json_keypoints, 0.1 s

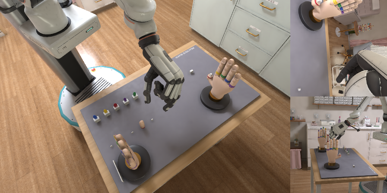R 719 -39 885, 6 -61 -79, 97 22 -9, 28, tips 22 32 177, 22 101 178, 9 62 105, -14 57 93, -30 55 85. Base. Camera 885 -257 1373, -38 37 -85, 79 61 -8
{"arm": {"points": [711.9, 33.7, 980.2, 695.5, -44.6, 887.7, 742.4, -34.2, 883.1], "thumb": [21.5, 32.0, 176.8], "index": [21.9, 100.8, 178.2], "middle": [9.3, 62.3, 105.2], "ring": [-13.9, 57.4, 93.5], "little": [-30.1, 55.2, 84.8]}, "base": [0.0, 0.0, 0.000]}

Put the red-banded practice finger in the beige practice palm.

{"arm": {"points": [705.5, 15.8, 954.0, 680.1, -62.8, 863.6, 728.1, -59.5, 860.2], "thumb": [21.6, 32.5, 176.7], "index": [21.6, 100.3, 178.2], "middle": [9.2, 62.5, 104.9], "ring": [-13.9, 57.4, 92.9], "little": [-30.4, 55.3, 84.2]}}
